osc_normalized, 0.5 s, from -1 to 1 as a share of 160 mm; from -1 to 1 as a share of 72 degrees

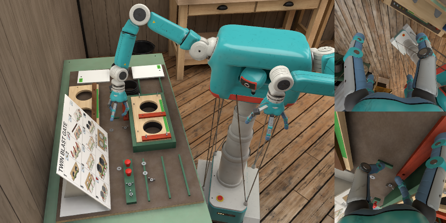R 218 -647 46, 28 -1 -96, 4 100 1, 35, tips 0 -24 123, 96 0 108, 0 24 123, -92 0 112. L 418 27 295, 0 0 -100, 0 -100 0, 126, tips 0 73 123, 73 0 123, 0 -73 123, -73 0 123. Base. Camera 1358 -202 1135, -74 -12 -67, -19 98 2

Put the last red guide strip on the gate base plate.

[0.003, -0.044, -0.015, 0.000, 0.000, 0.000, 0.44, 0.000, 0.000, 0.000, -0.005, 0.000, 0.006, 0.000, 0.000, 0.000, 0.000, 0.000, 0.000, 0.000, 0.000, 0.000, 0.000, 0.000, 0.000, -1.00, 0.000, 0.000, 0.000, 0.000, 0.000, 0.000, 0.000, 0.000, 0.000, 0.000, 0.000, 0.000, 0.000, 0.000, 0.000]
